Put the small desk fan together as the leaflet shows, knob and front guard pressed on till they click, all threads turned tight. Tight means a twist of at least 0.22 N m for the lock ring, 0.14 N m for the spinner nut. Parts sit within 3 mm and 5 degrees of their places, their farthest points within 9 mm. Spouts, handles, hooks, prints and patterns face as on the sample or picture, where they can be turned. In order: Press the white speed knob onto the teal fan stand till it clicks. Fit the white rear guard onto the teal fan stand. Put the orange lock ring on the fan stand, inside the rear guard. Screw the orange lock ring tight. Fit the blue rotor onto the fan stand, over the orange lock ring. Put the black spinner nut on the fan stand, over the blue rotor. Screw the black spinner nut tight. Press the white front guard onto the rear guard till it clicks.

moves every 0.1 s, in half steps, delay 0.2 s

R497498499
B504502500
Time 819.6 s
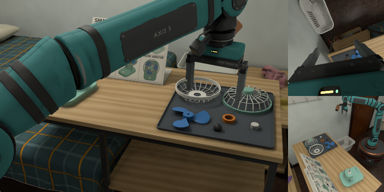C530 R541602420500600500412500548110

B514508500
R496498502 B527515500
B539521500
B547525500
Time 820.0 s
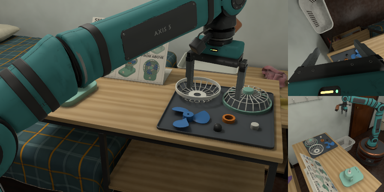C530 R541602426500600500412500548110

B551527500
B550527500
B544524500
B535519500
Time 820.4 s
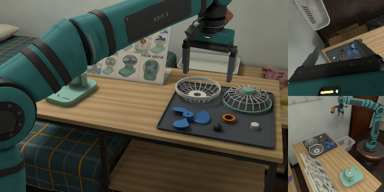C530 R542602451500600500412500548110

B523512500
hold
hold
hold
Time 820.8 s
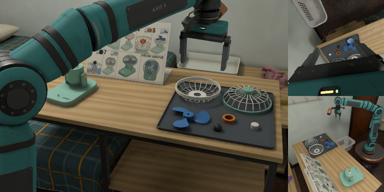C530 R542602463500600500412500548110

hold
hold
hold
hold
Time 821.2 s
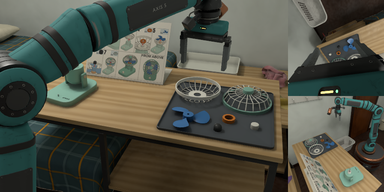C530 R542602462500600500412500548110

R506502506
R518508513502500499460
R538520527505504497460
R558534539511508494460
R573550551517512489474
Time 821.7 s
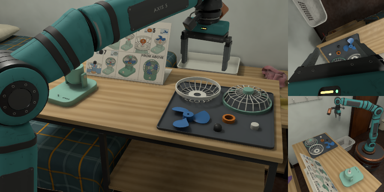C530 R544603464500600500412500548091

R581562556524516485500
R583572558526518481500
R582578556526518482500
R580584555526518480500
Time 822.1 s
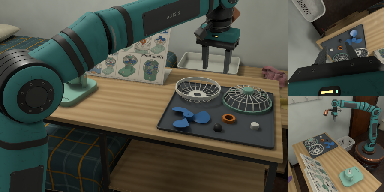C530 R556612473507599510416500555054

R579586554526518480500
R575588552525518479500
R573590549524518477500
R570594549525518477500
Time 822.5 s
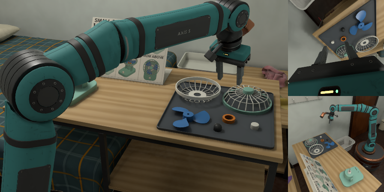C530 R571627482519595523423500563054

R569596547524518475500
R565596545524520476500
R564596543523518474500
R561600542521518475500
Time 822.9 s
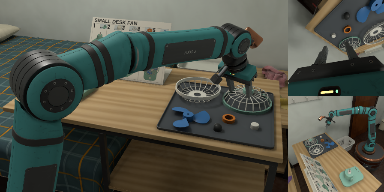C530 R583643491534588533430500571054

R560600540520516476500
R552594536516514482500
R544586533511510486500
R531566523
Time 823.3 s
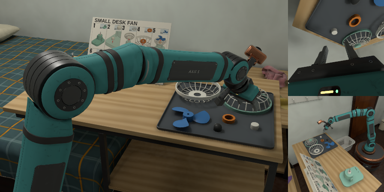C530 R594660498549578539438500578054

R520546515
R510522506
hold
hold
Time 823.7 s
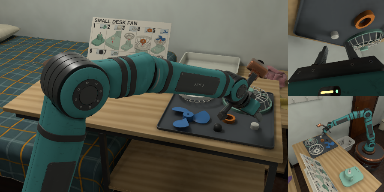C530 R600672502554574540440500580054

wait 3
R497494499
hold
R497492499
hold
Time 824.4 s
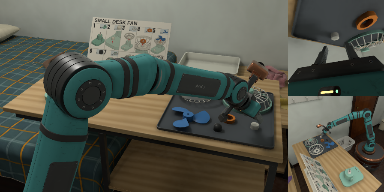C530 R600672502554574540440500580054

R497496499
hold
hold
R497496499
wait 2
R504506503
R509518509
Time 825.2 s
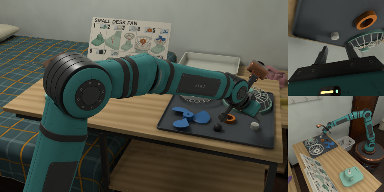C530 R600672502554574540440500580054

R518538516
R523550520
R521550517
R511540510
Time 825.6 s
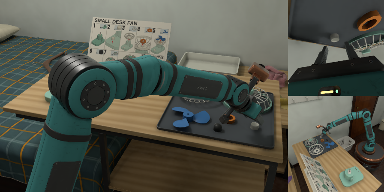C530 R603678505554574540440500580054

R504520503
hold
hold
hold
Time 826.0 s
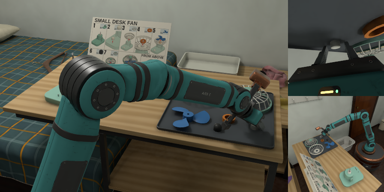C530 R605683506554574540440500580054

R498496501500500500460
R498496501500500500460
R497496499500500500460
R497496499500500500467
hold
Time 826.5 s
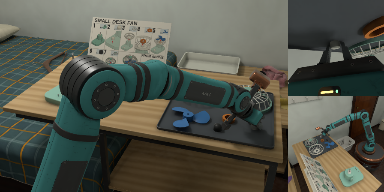C530 R605683506554574540440500580028

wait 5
R499484498
R496466500
R484436503
R467414509500496500500
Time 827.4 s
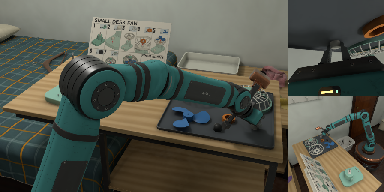C530 R605682506554574540440500580028

R439404516500492500500
R414404523500490500500
R393416531500486500500
R382426534500484500500
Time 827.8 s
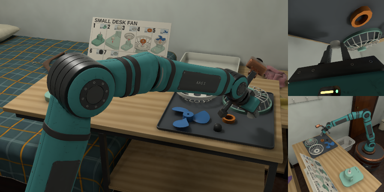C530 R596667508552574542438500578028

R376440536500482500500
R372446536500482500500
R369454538500482500500
R367458539502482499500
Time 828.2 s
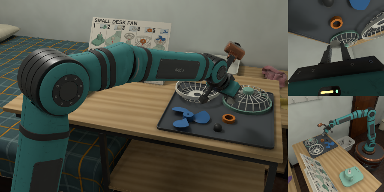C530 R576656514548574546431500572028

R365464538501482502500
R365468538501482502500
R363472539500482502500
R363476537500482500500
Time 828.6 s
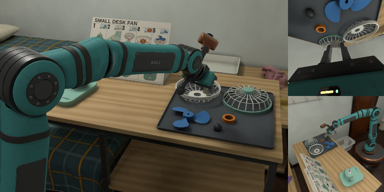C530 R553650521543574551423500564028

R363478537500482500500
R364480537500482502500
R364482538500480502500
R363486539500480502500
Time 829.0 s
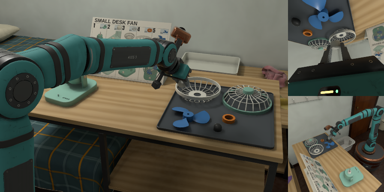C530 R530646528538574555417501556028

R362488537500482500500
R364490536500482500500
R363492537500482500500
R364496538500482502500
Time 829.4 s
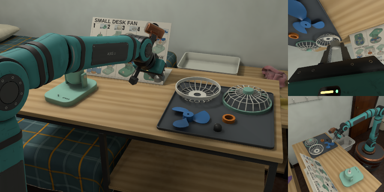C530 R507644535532574559412501547028

R363500538500482502500
R364500537502482502500
R363502537502482502500
R363504538502482502500
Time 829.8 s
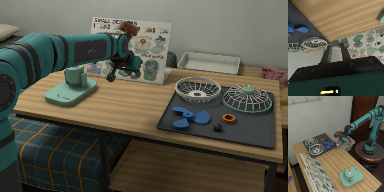C530 R483644541525574562407501537028

R362508538500480500500
R362510537500480500500
R363514535500480500500
R365516536500482502500
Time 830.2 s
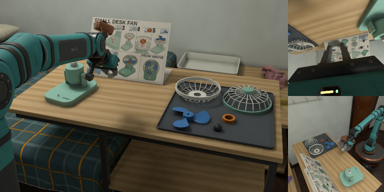C530 R460646548519574564404501527028

R365520537500482502500
R367524538501482502500
R368532535501482502500
R370540535499484502500
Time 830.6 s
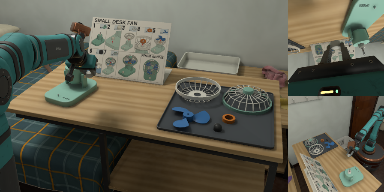C530 R437649554512574566401501517028

R375550533500486500500
R381558531500490500500
R399572526502492501500
R420578520
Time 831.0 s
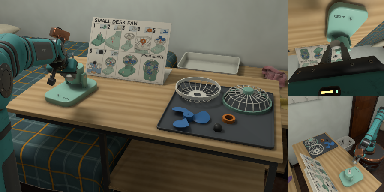C530 R415658560506575566400501509028

R449570513
R473552506
R491530500
hold
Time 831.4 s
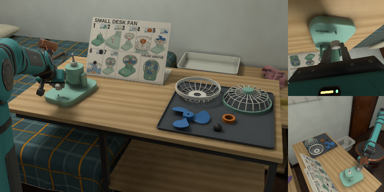C530 R404670564505574567400500507028

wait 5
R502496496
hold
hold
R502496496
hold
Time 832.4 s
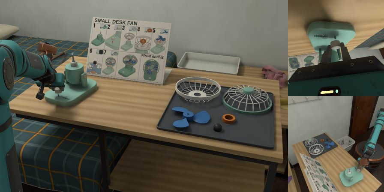C530 R404672563504574567400500506028

hold
R498502499
R493506501
R493512501
R496512500
R499514497
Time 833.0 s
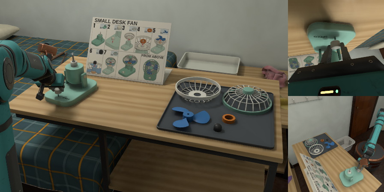C530 R403673564504574567400500507028

R501512498
R501514498
R501512498
R501508498
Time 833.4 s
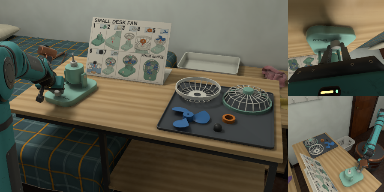C530 R403676564504574567400500506028

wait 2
R500502500
R500506500
R501510503
R501514503
R500518504
R500522504
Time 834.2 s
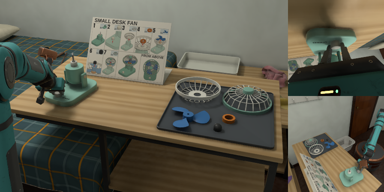C530 R403677564504574567400500507028

hold
hold
hold
R501524507
R501528507
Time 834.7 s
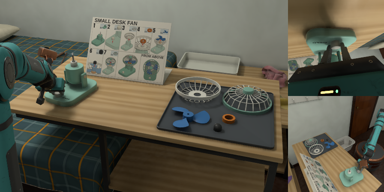C530 R403677564504573568400500506028

R500530509
R500534509
hold
hold
R500532509496500500500
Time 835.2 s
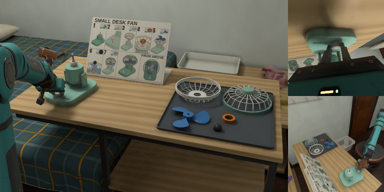C530 R403677564504573568400500507028

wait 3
R501526507
R499520506
R500512504
R499504502
R500498500
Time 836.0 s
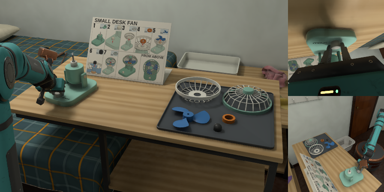C530 R403677564504574568400500507028

R499492497
hold
hold
hold
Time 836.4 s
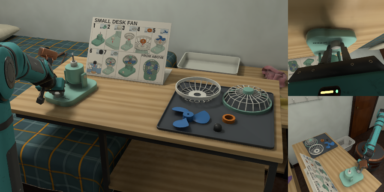C530 R403677564504574567400500507028

hold
hold
R499492497500500500520
hold
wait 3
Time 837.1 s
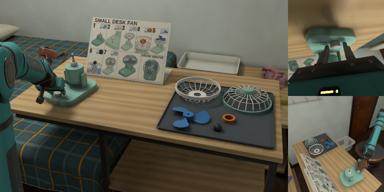C530 R403677564505574567400500507048

hold
R501486494
R503472488
R515446481
R534428473500502500480
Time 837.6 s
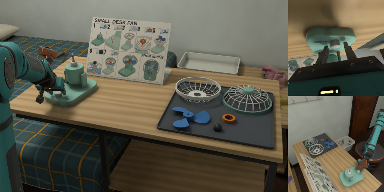C530 R403675563504575566400500507048

R562418475502506501500
R588424480500508500500
R608434488500510500500
R622446495501512498500
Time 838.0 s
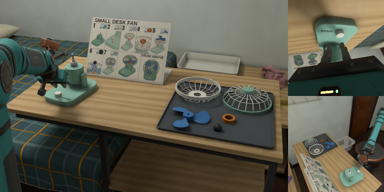C530 R412663560506574567400500509028

R627456500503514499500
R630462501503514499500
R630468505500512500500
R631474507500512500500
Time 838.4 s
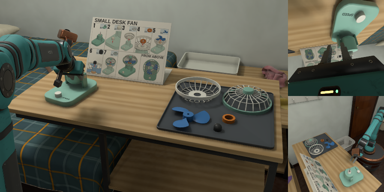C530 R433655559511574566401500516028

R632480509501512498500
R633482509502514499500
R632484511502514499500
R631488512501514498500
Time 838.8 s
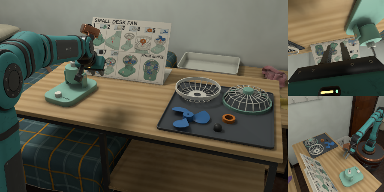C530 R455652561515574565403500523028

R632492514500514498500
R632494515500512498500
R631498517500512498500
R631500518502512498500
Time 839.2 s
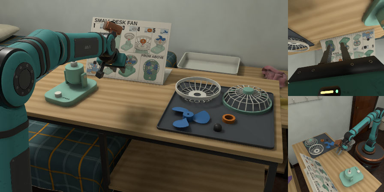C530 R478651564521574564405500531028

R631506518502514500500
R631508520502514500500
R630512523500514498500
R628516526500512498500
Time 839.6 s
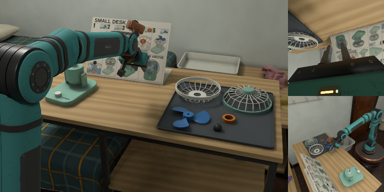C530 R500652567525574563407499538028

R624524529500512498500
R620532531502510498500
R606542534502508498500
R589548534
